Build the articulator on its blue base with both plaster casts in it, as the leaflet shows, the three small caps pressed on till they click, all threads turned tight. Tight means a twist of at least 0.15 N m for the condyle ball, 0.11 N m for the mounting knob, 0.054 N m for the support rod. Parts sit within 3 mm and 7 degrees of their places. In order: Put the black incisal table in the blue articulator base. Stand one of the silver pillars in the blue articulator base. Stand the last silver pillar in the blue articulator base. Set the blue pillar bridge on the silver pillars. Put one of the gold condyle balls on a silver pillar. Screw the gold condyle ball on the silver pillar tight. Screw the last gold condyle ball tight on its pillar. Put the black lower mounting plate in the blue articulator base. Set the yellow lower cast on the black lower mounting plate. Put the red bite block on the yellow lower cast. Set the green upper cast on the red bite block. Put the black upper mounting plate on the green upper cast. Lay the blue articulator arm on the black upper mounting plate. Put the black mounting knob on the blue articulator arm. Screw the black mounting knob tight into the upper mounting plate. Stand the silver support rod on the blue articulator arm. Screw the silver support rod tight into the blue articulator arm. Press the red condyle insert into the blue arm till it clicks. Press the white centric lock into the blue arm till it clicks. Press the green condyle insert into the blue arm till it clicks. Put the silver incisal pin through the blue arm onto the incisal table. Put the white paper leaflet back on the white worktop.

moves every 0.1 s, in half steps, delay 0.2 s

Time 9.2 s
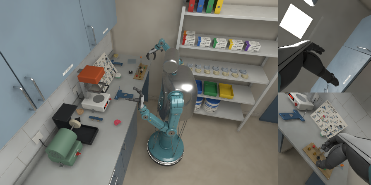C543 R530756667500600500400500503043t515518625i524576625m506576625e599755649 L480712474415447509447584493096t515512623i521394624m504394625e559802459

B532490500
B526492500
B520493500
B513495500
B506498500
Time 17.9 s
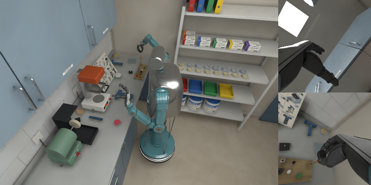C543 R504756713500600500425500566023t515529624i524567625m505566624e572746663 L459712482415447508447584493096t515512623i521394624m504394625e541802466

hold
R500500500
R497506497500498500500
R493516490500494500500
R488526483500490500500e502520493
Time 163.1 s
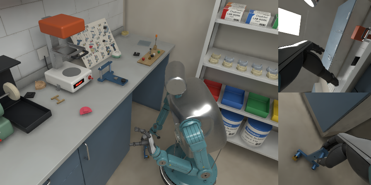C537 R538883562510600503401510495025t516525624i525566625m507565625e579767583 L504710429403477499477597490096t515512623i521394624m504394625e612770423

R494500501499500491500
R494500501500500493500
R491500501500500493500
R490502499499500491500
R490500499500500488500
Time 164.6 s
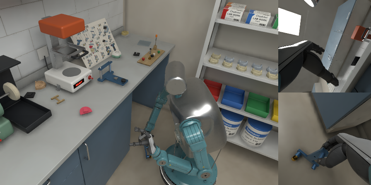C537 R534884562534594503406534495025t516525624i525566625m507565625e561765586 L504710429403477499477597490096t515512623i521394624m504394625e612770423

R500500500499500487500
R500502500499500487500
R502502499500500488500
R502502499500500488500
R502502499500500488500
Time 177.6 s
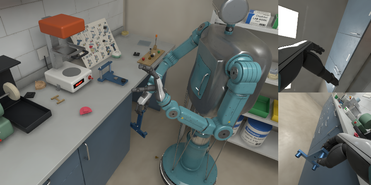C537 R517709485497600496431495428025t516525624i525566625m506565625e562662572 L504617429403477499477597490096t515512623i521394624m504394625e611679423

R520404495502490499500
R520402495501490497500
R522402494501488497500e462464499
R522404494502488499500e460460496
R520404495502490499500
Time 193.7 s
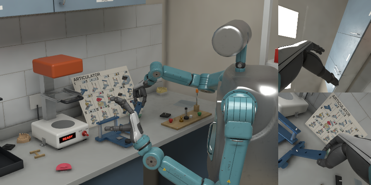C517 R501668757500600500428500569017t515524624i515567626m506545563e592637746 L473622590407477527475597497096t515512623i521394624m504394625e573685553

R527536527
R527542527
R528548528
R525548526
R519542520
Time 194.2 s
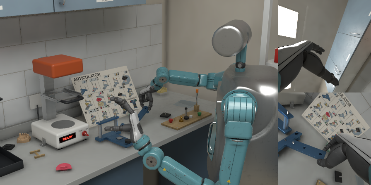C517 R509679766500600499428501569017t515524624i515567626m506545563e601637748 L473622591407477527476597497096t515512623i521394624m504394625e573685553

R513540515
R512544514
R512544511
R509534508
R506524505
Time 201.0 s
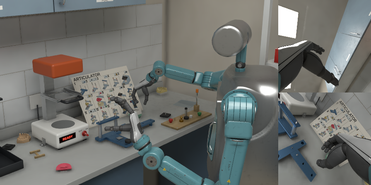C517 R501669765501600500412501548032t516525623i523572625m506572624e593636747 L473622591407477527476597497096t515512623i521394624m504394625e573685553

B503503494
Rt500497500 B508509483
B514516471
B520522460
B525526451
B530530442
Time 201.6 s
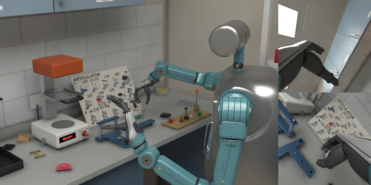C517 R505669768500600500415501553036t515521624i523573626m506573625e597636743 L466622596409477533475597498096t515512623i521394624m504394625e560685551

B533534435
B536537430
B538538427
B538538426
B538538426
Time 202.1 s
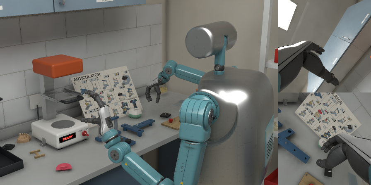C517 R523669775500600500431500572036t515521624i523573626m506573625e606636728 L443622617419477555476597505096t515512623i521394624m504394625e522685552

B537537428
B535535433
B531532439
B527528446
B522523455
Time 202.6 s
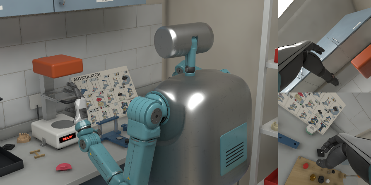C517 R544669778500600500454500589036t515521624i523573626m506573625e611636710 L423622649438477575478597511096t515512623i521394624m504394625e483685564

B517518466
B511513477
B505506489
hold
hold
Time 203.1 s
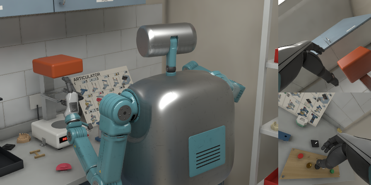C517 R554669778500600499466501594036t515521624i523573626m506573625e611636703 L417622666449477583480597514096t515512623i521394624m504394625e467685572

hold
hold
hold
hold
R501504501
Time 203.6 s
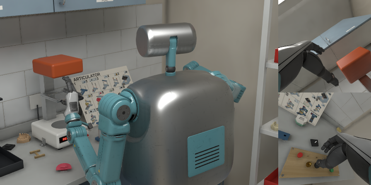C517 R555669778500600499466501594036t515521624i523573626m506573625e611636703 L418622666449477583480597514096t515512623i521394624m504394625e467685572

R504524498
R508546497500502500500
R513562498500504500500
R514568499501504501500
R513558498
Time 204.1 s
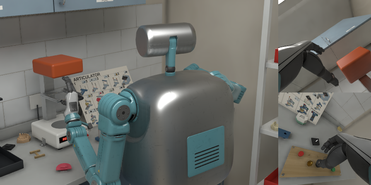C517 R556676777500600499467501594036t515521624i523573626m506573625e613638701 L418622666449477583480597514096t515512623i521394624m504394625e467685572

R508542497
R504522498
hold
hold
R500500500
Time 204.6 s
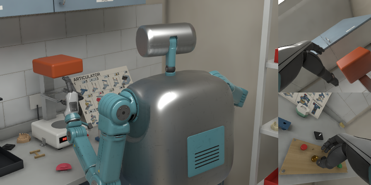C517 R558687777499600500469500595036t515521624i523573626m506573625e614641699 L418622666449477583480597514096t515512623i521394624m504394625e467685572

R500502500
R501514499
R501528499
R501542499500500497500
R503548500
R503542500
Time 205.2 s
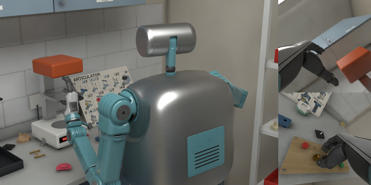C517 R559692777500600500468500595036t515521624i523573626m506573625e613643698 L418622666449477583480597514096t515512623i521394624m504394625e467685572

R500532500
R500518500
hold
hold
R499502499t500505500i500493500m500494500
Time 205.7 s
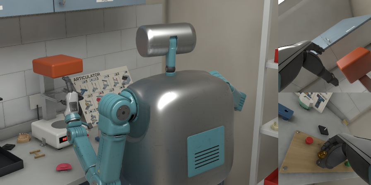C517 R559699777501600500469500595036t515521624i523572626m506573625e612646697 L418622666449477583480597514096t515512623i521394624m504394625e467685572

Rt500511500i500488500m500489500
R499504499t500511500i500486500m500488500
Rt500510500i500493499m500494499
Rt500499500m500497500
Rt501510497i499492497m500496498
Rt502520493i498487496m500491496
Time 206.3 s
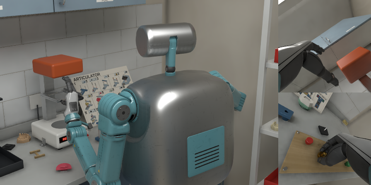C517 R559699777501600500469500595018t515530625i524563626m506562626e612646697 L418622666449477583480597514096t515512623i521394624m504394625e467685572

Rt503528489i497484495m499488494
Ri497484494
R501502499t503527489i497483494m499487494
R500494500
R500484500
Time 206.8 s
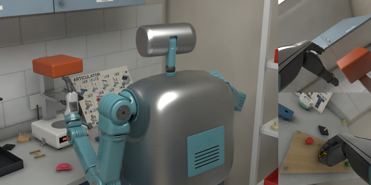C517 R559699777501600500469500595014t515532624i524562626m505561625e612646697 L418622666449477583480597514096t515512623i521394624m504394625e467685572

R500476500
R500476500
R500484500
hold
hold
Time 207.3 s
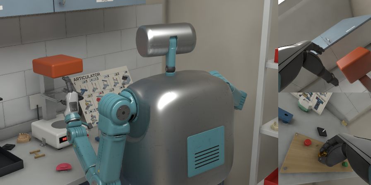C517 R559695777501600500469500595014t515532624i524562626m505561625e613644698 L418622666449477583480597514096t515512623i521394624m504394625e467685572

hold
hold
hold
R499500501
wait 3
R496480496500498500500
R488460489500494500500
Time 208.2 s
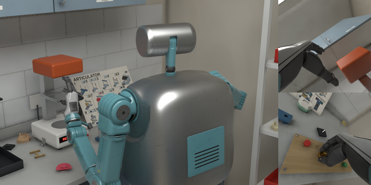C517 R558695777501600500469500595014t515532624i524562626m505561625e613644698 L418622666449477583480597514096t515512623i521394624m504394625e467685572

R469458469500490500500
R447466446500488500500i496482493
R433472434500486500500
R427476428499484501500
R426478427499484501500
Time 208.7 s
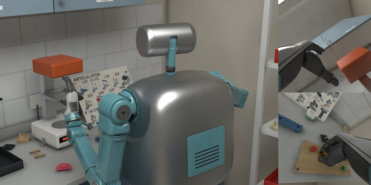C517 R548685766501600501460500592014t515532624i523562626m505560625e614642698 L418622666449477583480597514096t515512623i521394624m504394625e467685572

R426478427500486500500e481508509
R423478427499486499500
R425480428497484500500
R426480427499484501500
R426478427500484500500
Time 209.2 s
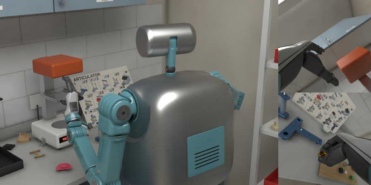C517 R528680746501600500447500585014t515532624i523562626m505560625e608646700 L418622666449477583480597514096t515512623i521394624m504394625e467685572

R426478427500484500500
R425478428499486501500
R426478427497486500500
R426478427499484499500
R426478427500484500500
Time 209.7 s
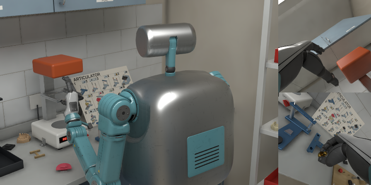C517 R509674726500600500436500577014t515532624i523562626m505560625e593651702 L418622666449477583480597514096t515512623i521394624m504394625e467685572

R428480431500486500500
R436482439499486501500
R450486451499490501500
R473492473500494500500
R492496490
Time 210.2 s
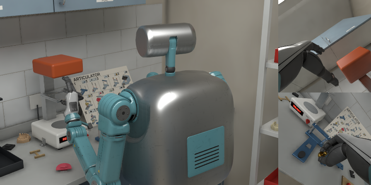C517 R491669708500600500427500568014t515532624i523562626m505560625e573654703 L418622666449477583480597514096t515512623i521394624m504394625e467685572

hold
hold
B500499501
B501498509
B502495524
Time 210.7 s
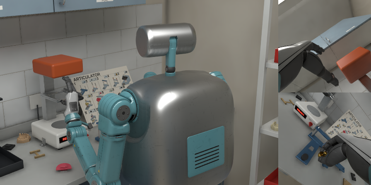C517 R490668707500600500426500567014t515532624i523562626m505560625e572654703 L418622666449477583480597514096t515512623i521394624m504394625e467685572

B503490539
B504487552
B506485561
B507484566
B506485566
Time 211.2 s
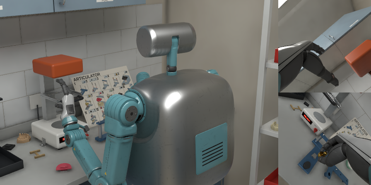C517 R476668703500600500416500554014t515532624i523562626m505560625e557654712 L411622651436477573478597510096t515512623i521394624m504394625e475685566

Rt502525490m501487494 B505486561
B505488552
B504490540
B502494525
hold
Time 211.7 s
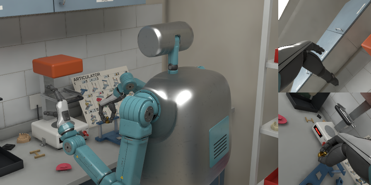C517 R458668695501600500406500535014t515532624i524562626m506561625e536654722 L406622630421477558476597505096t515512623i521394624m504394625e487685561

hold
hold
hold
hold
hold
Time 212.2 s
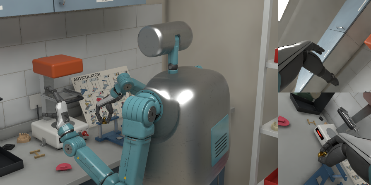C517 R457668694500600500406500533014t515532624i524562626m506561625e534654722 L406622628421477556476597505096t515512623i521394624m504394625e488685561

R498500509500486500500
R494500516500470500500
R495498520500464500500
R494498519500464500500
R494498519499464501500
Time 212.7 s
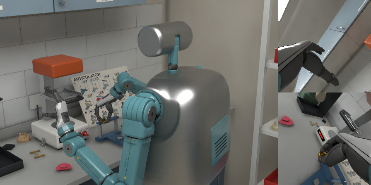C517 R456668697501600500401500516014t515532624i524562626m506561625e537652725 L406622629421477556476597505096t515512623i521394624m504394625e488685561

R494500519499464501500
R494500519500466500500
R492498520500466500500
R494498519499464501500
R495500520499464501500
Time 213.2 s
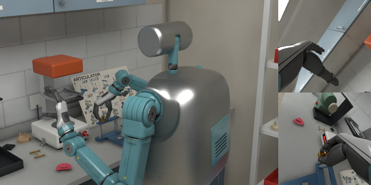C517 R454668702500600500401500483014t515532624i524562626m506561625e540649728 L406622628421477556476597505096t515512623i521394624m504394625e488685561

R495500520500464500500
R494500519500466500500
R492500517500466500500
R494500519500464500500
R494498519501464501500
